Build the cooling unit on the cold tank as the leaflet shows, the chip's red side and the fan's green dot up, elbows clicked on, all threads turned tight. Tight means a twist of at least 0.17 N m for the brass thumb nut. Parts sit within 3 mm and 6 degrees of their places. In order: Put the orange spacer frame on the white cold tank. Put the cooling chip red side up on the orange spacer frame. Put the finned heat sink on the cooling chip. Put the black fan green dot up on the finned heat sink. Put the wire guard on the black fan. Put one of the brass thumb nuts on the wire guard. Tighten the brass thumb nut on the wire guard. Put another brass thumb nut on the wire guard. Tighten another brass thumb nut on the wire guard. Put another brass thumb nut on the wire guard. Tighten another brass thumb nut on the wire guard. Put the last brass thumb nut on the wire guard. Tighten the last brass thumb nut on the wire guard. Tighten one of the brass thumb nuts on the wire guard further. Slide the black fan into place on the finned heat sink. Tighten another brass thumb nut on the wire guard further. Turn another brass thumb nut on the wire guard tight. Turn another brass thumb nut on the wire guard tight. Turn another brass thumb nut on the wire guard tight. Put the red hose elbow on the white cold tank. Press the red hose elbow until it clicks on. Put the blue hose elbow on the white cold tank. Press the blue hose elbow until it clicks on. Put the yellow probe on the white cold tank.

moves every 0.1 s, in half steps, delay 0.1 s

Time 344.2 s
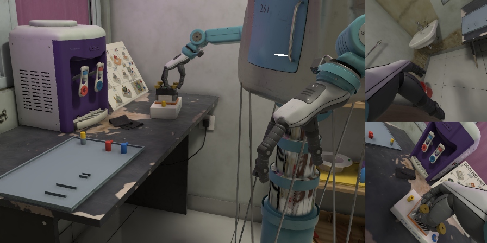C518 R492580625501600501401501490026t515526624i524567625m506568626e580517600 L546560386500600500590500544096t515512623i521394624m504394625e641511390

R497498502498390501500
R496498500498388501500
R496498500500388500500
R497498499500388500500
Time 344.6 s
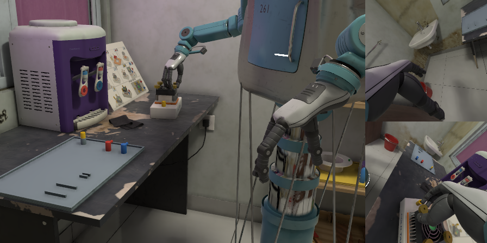C518 R492580625500600500438500421026t515526624i524567625m506568626e565511611 L546560386500600500590500544096t515512623i521394624m504394625e640511390

R497498499500388500500
R498498501499388498500
R498498501501388497500
R498498501502388499500
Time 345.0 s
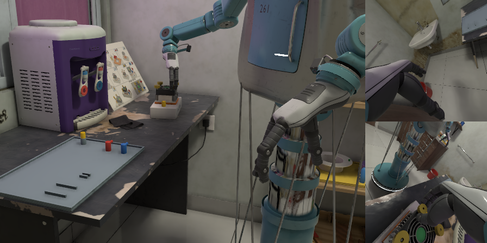C518 R491580625499600499516499401027t515526624i524567625m506568626e541506615 L546560386500600500590500544096t515512623i521394624m504394625e640511390

R500498500502388499500
R501498502502400499500
R501498502502420499500
R500500500500450500500
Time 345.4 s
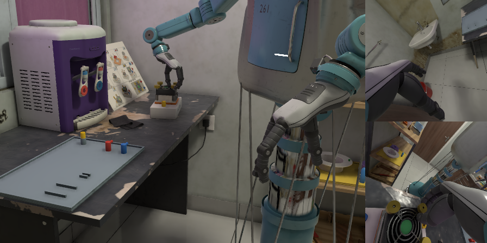C518 R491579625500600500580500440026t515526624i524567625m506568626e528503614 L545560385500600500590500544096t515512623i521394624m504394625e640511390

hold
R500500500500496500500
hold
Ri500499500m500498499
R500500500500502500500t500504500i500495500m500494499
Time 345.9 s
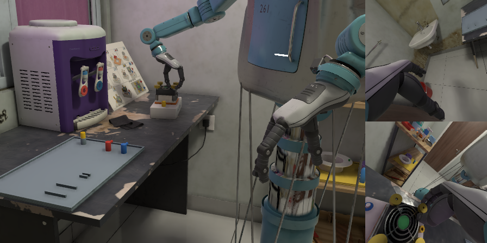C518 R492579625500600500588500453026t515526624i524567625m506568626e527501614 L545560385500600500590500544096t515512623i521394624m504394625e640511390

R501500502500506500500
R501500502500508500500t500504500i500495500
R501500502500512500500t500504500i500500499m500500501
R500500500500524500500t500503499i499497499m500499499
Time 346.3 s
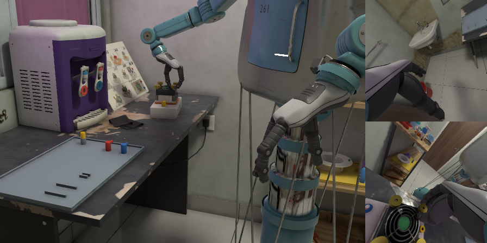C518 R492579625500600500587500450020t515529624i524564626m506563625e527502614 L546560385500600500590500544096t515512623i521394624m504394625e640511390

R500502500500542500500t501508498i499495498m500496498
R500502500500566500500t502512496i499492498m500494497
R500500500500588500500t502509498i499494499
R502500499500600500500t502509498i499494499m500495499e553508510
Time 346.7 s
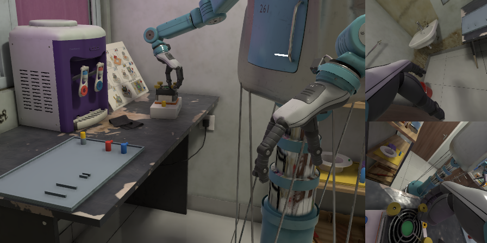C518 R492579625500600500567500426018t514530624i524563625m506562624e529503614 L545560385500600500590500544096t515512623i521394624m504394625e640511390

R502500499500604500500t502510498
R500502500500606500500t502512497
R500502500500606500500i499494498
R502502499501606502500
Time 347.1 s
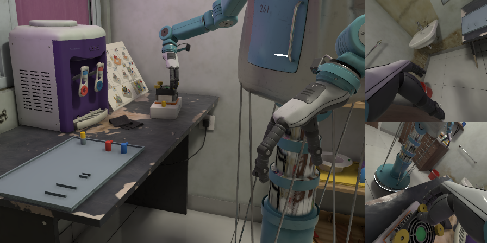C518 R492579625501600500498500400017t514529624i524562625m506561625e543506615 L546560386500600500590500544096t515512623i521394624m504394625e641511390

R502502499501606502500t503513496
R502502499500606500500
R502502499500606500500
R502502499501606502500
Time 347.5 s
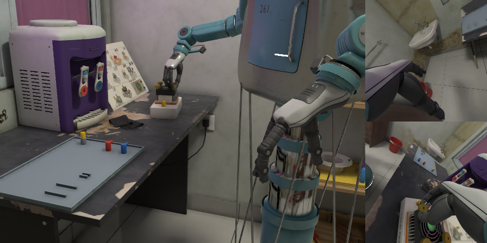C518 R492579625501600500428501431017t514530624i524562625m506562625e565511611 L546560386500600500590500544096t515512623i521394624m504394625e641511390

R502502496501604502500e573526448
R502502496501600502500e552546432
R500502496501600502500t503511497m499494497
R500502496500602500500
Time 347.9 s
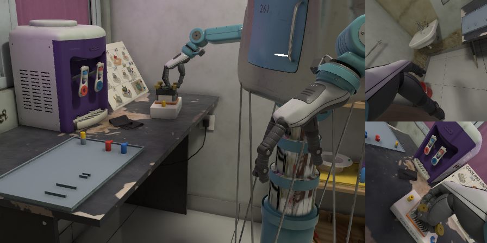C518 R492579625501600500400501501017t515531624i524563625m506562625e580517600 L546560386500600500590500544096t515512623i521394624m504394625e640511390

R498502497500602500500
R498502497502602499500
R498500497502606499500
R498500497502608499500
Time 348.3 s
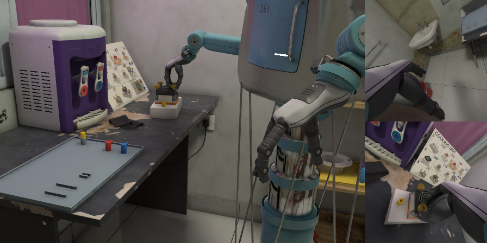C518 R493579625500600499427500569017t516530624i524563625m506561624e577534580 L546560385500600500590500544096t515512623i521394624m504394625e640511390

R496500498502608499500
R496500498501606497500e383530443
R497500499501606497500
R497500499502608496500
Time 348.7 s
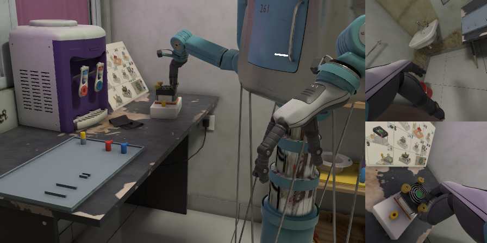C518 R493580625499600499498501600017t516530624i524563625m506561624e555544563 L546560385500600500590500544096t515512623i521394624m504394625e640511390

R497498499501608497500t501512497m500497499
R497498499501600497500
R497498499501582497500
R497498499501556497500
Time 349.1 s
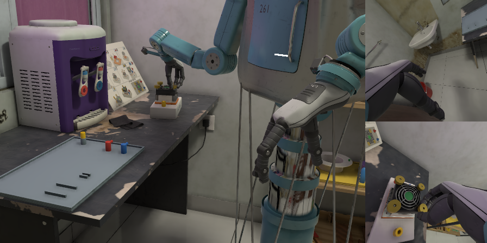C518 R492580625499600500569501573017t515530624i524562625m506561624e530543559 L545560385500600500590500544096t515512623i521394624m504394625e640511390

R498498501500528500500
R500498500500508500500
hold
hold
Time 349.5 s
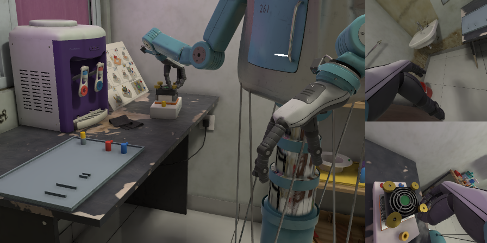C518 R492580625500600500585500552017t515530624i524562625m506562625e522540560 L546560385500600500590500544096t515512623i521394624m504394625e641511390

R500500500500496500500t502507498i499497499m500498499
R501500502500494500500t500501500i500499500m500499500
R499500503500486500500t500499500i500501500m500501500
R498500501500474500500t500499500i500502500m500502500
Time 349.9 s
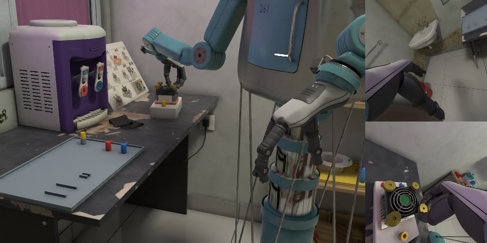C518 R492580625500600500583500555019t514529624i524563625m506562625e522540560 L546560385500600500590500544096t515512623i521394624m504394625e640511390

R500500500500448500500t500498500i500503500m500503500
R500500500500424500500
R502500499500406500500
R502500499500394500500e620514511
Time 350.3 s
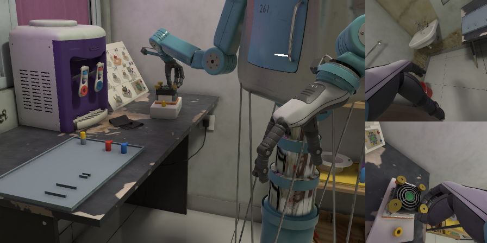C518 R492579625500600500552500585023t514527624i524566625m506565625e533543558 L545560385500600500590500544096t515512623i521394624m504394625e640511390

R500500500500390500500i500501500m500502500
R500500500498390501500
R500502500498388501500t501500500m501502500e622474564
R500500500499388503500
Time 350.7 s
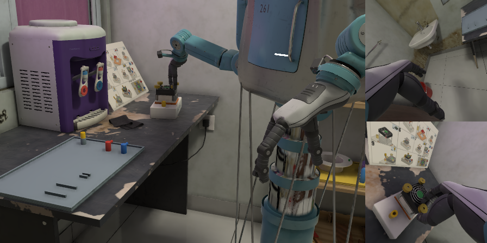C518 R492579625501600500474500596025t514526624i524567625m506566625e557544563 L546560385500600500590500544096t515512623i521394624m504394625e640511390

R501500502499388503500
R501500502497388502500
R499500503496392500500
R499498503498394501500e520400617
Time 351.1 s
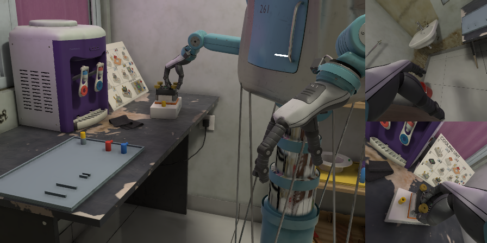C518 R492580625501600500411501545025t515526624i524567625m507567625e579532583 L546560385500600500590500544096t515512623i521394624m504394625e640511390

R499500503498396501500
R499500503498398501500e460442576
R498500504498396501500
R496498500498392501500
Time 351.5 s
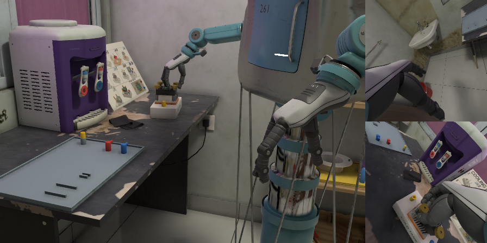C518 R493580625501600501404501471025t515526624i524567625m507567625e578514604 L546560386500600500590500544096t515512623i521394624m504394625e641511390

R496496500498388501500
R497498499500388500500
R498498501500388500500
R498498501500388500500
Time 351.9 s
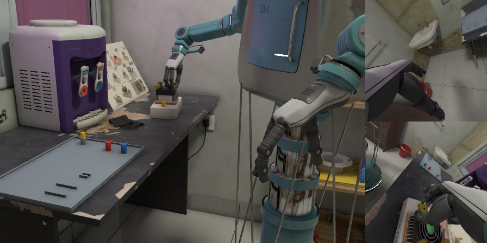C518 R492580625500600500456500410025t515526624i524567625m507567625e559510613 L546560386500600500590500544096t515512623i521394624m504394625e640511390

R498498501500388500500
R498500501502388499500
R500500500502388499500
R500498500502388499500
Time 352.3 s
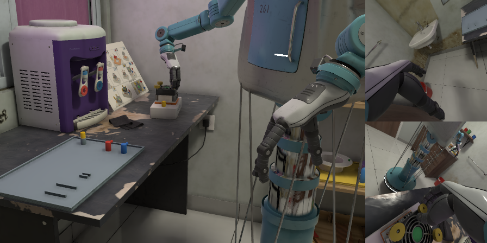C518 R492580625499600500536500407025t515526624i524567625m507567625e537505615 L545560386500600500590500544096t515512623i521394624m504394625e640511390

R501498502502402499500
R500500500500420500500
R500500500500450500500
R500500500500480500500
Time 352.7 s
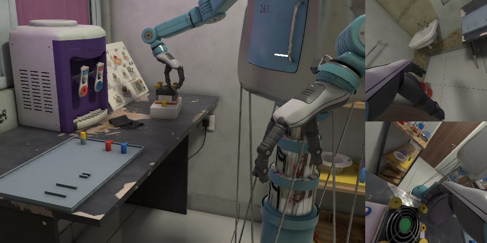C518 R492579625500600500586500449025t515526624i524567625m507567625e528502614 L546560385500600500590500544096t515512623i521394624m504394625e640511390

hold
hold
R499500498500504500500t500504500i500496500m500497500
R499500498500506500500t500505500i500495500m500496500
R502500499500508500500i500495500
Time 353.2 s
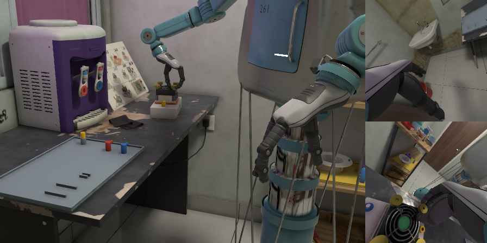C518 R492579625500600500588500452024t515527624i524566625m507567625e528501614 L546560385500600500590500544096t515512623i521394624m504394625e640511390

R500500500500514500500t500499500i499500500m500496500
R500502500500530500500t500503499i499498499m499500500
R500502500500550500500t501509498i499496499m500498499
R500502500500572500500t501512497i499493498m500497498e520506502
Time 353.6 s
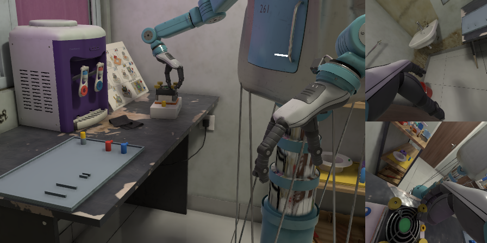C518 R492579625500600500581500442020t515528624i524564626m506563625e528502614 L546560385500600500590500544096t515512623i521394624m504394625e641511390

R500500500500592500500t502507498i499496499m500499499
R502500499500602500500t503508498i499496499m500499500
R503502501500606500500t503509498i499495499m500498500
R502502499500606500500t503511497m500498499
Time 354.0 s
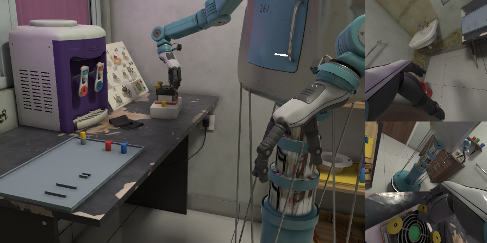C518 R492579625500600501531500405018t514530624i524563625m506563624e536505615 L545560386500600500590500544096t515512623i521394624m504394625e641511390

R502500499500606500500t503513497i499494498m500497499
R502500499498606501500t504513496e608520485
R503502498498608501500
R503502498500608500500
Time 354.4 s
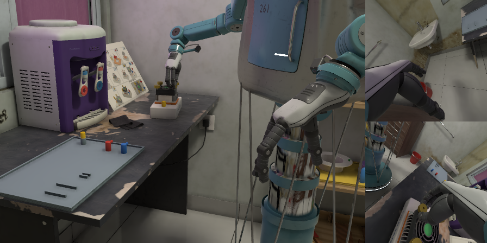C518 R492580625501600500454500411017t513530624i524563625m506562624e556509614 L545560386500600500590500544096t515512623i521394624m504394625e640511390

R502500496501606502500
R502500496501604502500
R501502494501602502500e565536441
R500502496501600502500e544560423
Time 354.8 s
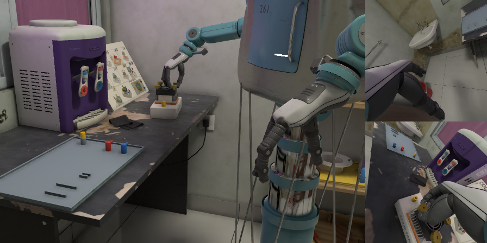C518 R492579626501600500405501470017t514531624i524564625m506563625e576512607 L546560386500600500590500544096t515512623i521394624m504394625e640511390

R500500496500602500500
R500500496500602500500
R498500497503602501500
R498500497503604501500
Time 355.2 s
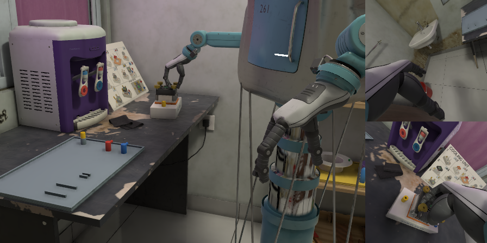C518 R493580625500600499409501543017t514531623i524564625m506563625e581526589 L546560386500600500590500544096t515512623i521394624m504394625e640511390

R496500498502606499500
R496500498502606499500t504511497i499492498
R496500498502608499500
R497500499502608499500e380524447
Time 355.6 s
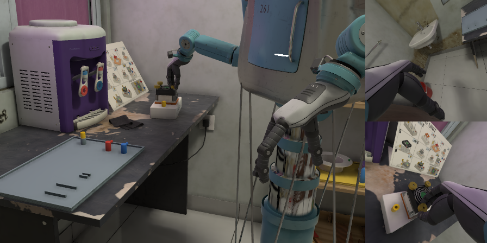C518 R493580625499600499465501594017t515531624i524564625m506562624e566542568 L546560385500600500590500544096t515512623i521394624m504394625e640511390

R497498499501608497500
R496498500501608497500
R496498500501606497500
R497498502502594499500
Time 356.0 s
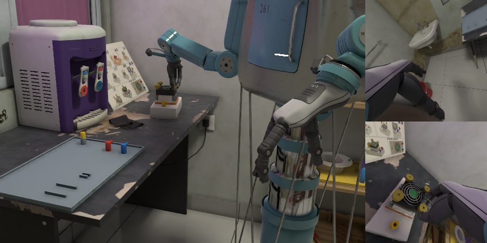C518 R493580625499600499542501591017t515530624i524563625m506562624e540545559 L546560385500600500590500544096t515512623i521394624m504394625e641511390

R497498502502578499500
R498498501501550497500
hold
hold
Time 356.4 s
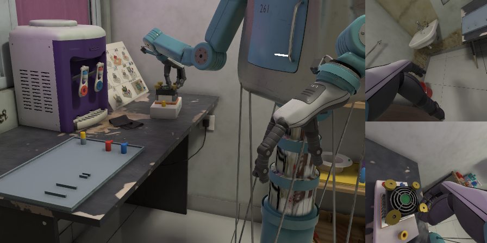C518 R492580625499600500584501554017t515530624i524563625m506562624e523540559 L545560385500600500590500544096t515512623i521394624m504394625e641511390

R499498506500498500500t504511497i499494498
R499498506500494500500t502505499i499497499m500499499
R499498506502486499500t500499500i500501500m500501500
R499498506503472501500
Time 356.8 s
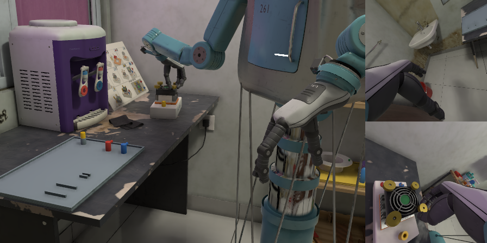C518 R492580625500600499584500554017t515530624i524563625m506562624e522540560 L546560385500600500590500544096t515512623i521394624m504394625e641511390

R499500503501448502500t500499500i500502500m500502500
R500500500500424500500t501499500i500503500m500502500
R500500500500406500500
R500500500500394500500
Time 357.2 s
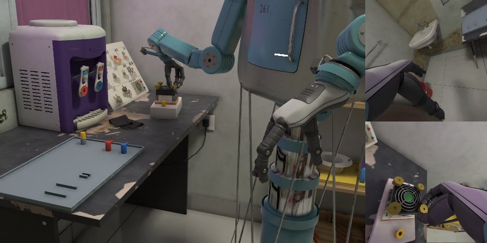C518 R492580625500600500560500580022t515527624i524565625m506564624e533543558 L545560386500600500590500544096t515512623i521394624m504394625e640511390

R500500500500388500500e626504528
R500500500500386500500
R500500500498388501500
R500498500498388501500t500501499
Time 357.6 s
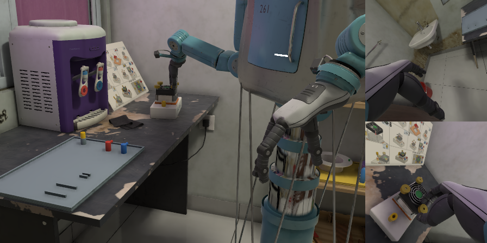C518 R492580625501600500484500599024t515526624i524567625m506565624e558544563 L545560385500600500590500544096t515512623i521394624m504394625e640511390

R500498500498386501500m500501500e603434601
R500500500498386501500t500501500
R500500500498390501500
R500498500498394501500t500499501m500501501e522402616
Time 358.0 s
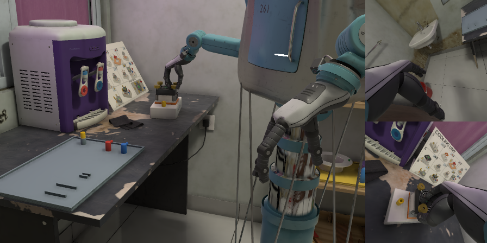C518 R492580625501600500416501555024t515527623i524567625m506565624e578532583 L546560385500600500590500544096t515512623i521394624m504394625e640511390

R500498500498396501500m500501501
R499500503498396501500m500501501e460442576
R498500504498394501500m500501500
R496498500498390501500
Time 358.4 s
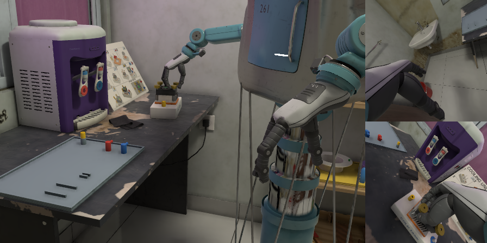C518 R493580625501600501402501481025t515526624i524567625m506567625e578514604 L546560385500600500590500544096t515512623i521394624m504394625e641511390

R497498499498388501500
R497498499498388501500
R497498499500388500500
R498498501502388499500
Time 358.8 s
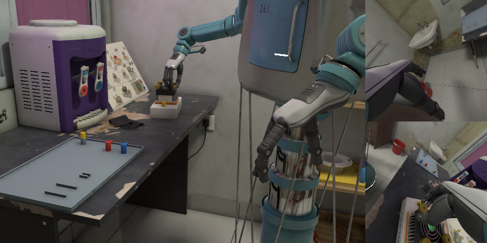C518 R492580625500600500447500415026t515526624i524567625m506567625e559510613 L546560386500600500590500544096t515512623i521394624m504394625e640511390

R500498500502388499500
R500498500502388499500
R500498500501388497500
R498498501501388497500
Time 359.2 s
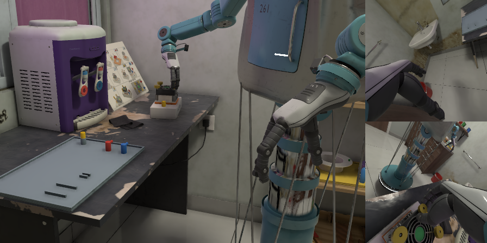C518 R492579625499600500526500404026t515526624i524567625m506567625e537505615 L545560386500600500590500544096t515512623i521394624m504394625e640511390

R499500503500402500500
R500500500500420500500
R502500499500450500500
R500500500500480500500
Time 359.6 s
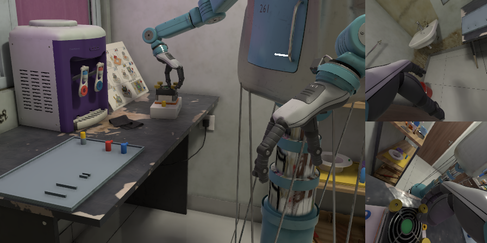C518 R492579625500600500584500445026t515526624i524567625m506567625e528502614 L545560385500600500590500544096t515512623i521394624m504394625e640511390

hold
hold
R501500497500504500500t500501500i500499500m500499500
R500500496500506500500t500505500i500495500m500495500
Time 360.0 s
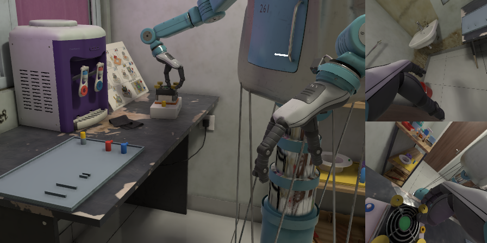C518 R492579625500600500588500453026t515526624i524567625m506567625e527501614 L545560386500600500590500544096t515512623i521394624m504394625e640511390

R501500497500508500500
R500500500500514500500t500505500i500495500m500495500
R500502500500530500500t500503499i499499499m500500499
R500502500500550500500t501508498i499497499m500498499
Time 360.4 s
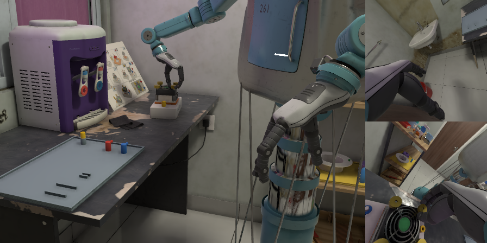C518 R492579625500600500585500447020t515529625i524563626m506564626e528502614 L546560385500600500590500544096t515512623i521394624m504394625e640511390

R500502500500572500500t502513496i499495498m500496498
R502500499500592500500e539508506
R502500499500602500500t502511497i499494498m500495498
R502500499500606500500t502512497
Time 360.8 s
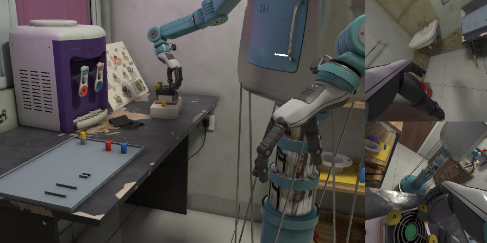C518 R492579625500600500549500413017t515530624i524563625m507563625e532504614 L545560386500600500590500544096t515512623i521394624m504394625e640511390

R502502499500606500500t502513496
R502502499501606502500i499494499
R501500497501606502500t503513496e610522484
R502500499498608501500
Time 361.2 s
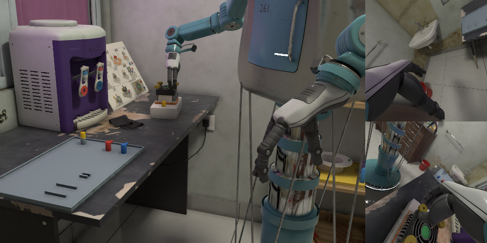C518 R492580625501600501473501404017t514530624i524562625m507562624e550509614 L546560386500600500590500544096t515512623i521394624m504394625e641511390

R502502499498608501500
R501502497501606502500
R501502497501604502500
R501502497501602502500e566534443
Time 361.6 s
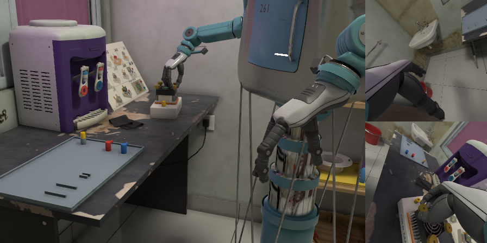C518 R492579625501600500412501452017t514531624i524562625m507563624e571512608 L546560385500600500590500544096t515512623i521394624m504394625e641511390

R501502497500602500500e545558425
R501502497500602500500
R500502496503602501500
R499502498503602501500t504512497
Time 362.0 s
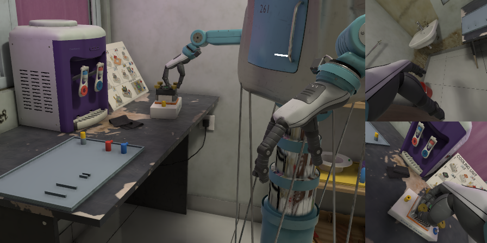C518 R492579625501600499403501525017t514531624i524563625m507563625e581522594 L546560385500600500590500544096t515512623i521394624m504394625e640511390

R499500498502604499500
R499500498502606499500
R499502498502608499500
R499500498502608499500e389540430
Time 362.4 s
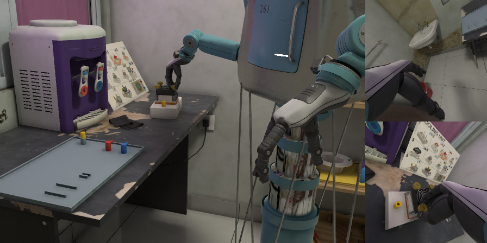C518 R493580625500600499447500585017t515531624i524563626m507563624e571539573 L546560385500600500590500544096t515512623i521394624m504394625e640511390

R497500499501608497500
R497500499501608497500
R497500499501608497500
R498500501501606497500
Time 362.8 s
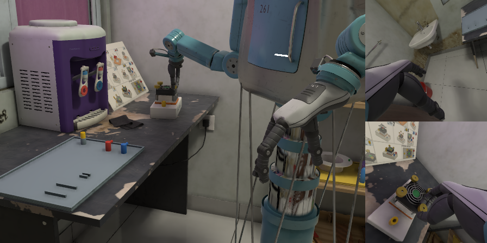C518 R492580625499600499524501597017t516530624i524563625m507562624e546545560 L546560385500600500590500544096t515512623i521394624m504394625e640511390

R498500501501594497500
R500500500501576497500
R500500500502548499500
R500500500502520499500
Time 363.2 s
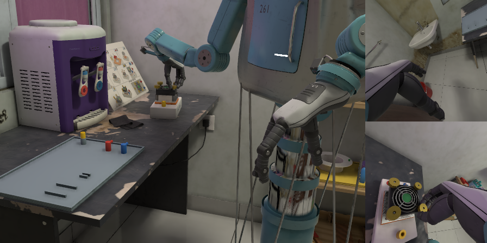C518 R492580625499600499580501560017t516530624i524563625m507562624e524541559 L545560385500600500590500544096t515512623i521394624m504394625e640511390

hold
R500500500499500498500
hold
Rt502512497m499497500
